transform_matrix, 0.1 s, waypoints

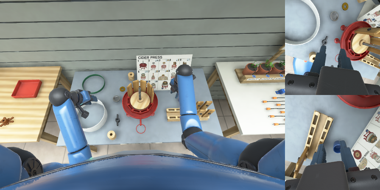R 520 -223 257, 0 0 -100, 84 55 0, 34. L 442 262 349, 37 -22 -90, 28 -90 33, 30. Base. Camera 95 -2 1029, 48 -2 -88, -3 -100 0
right matrix: -0.548 0.837 -0.002 0.520 0.837 0.548 -0.002 -0.223 -0.001 -0.003 -1.000 0.257; gripper: 0.034
left matrix: 0.884 0.280 0.373 0.442 0.376 -0.901 -0.216 0.262 0.276 0.332 -0.902 0.349; gripper: 0.030
base: 0.000 0.000 0.000

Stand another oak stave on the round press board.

right matrix: -0.263 0.965 -0.005 0.510 0.965 0.263 -0.005 -0.294 -0.004 -0.006 -1.000 0.225
left matrix: 0.886 0.269 0.377 0.443 0.366 -0.906 -0.214 0.262 0.284 0.327 -0.901 0.349
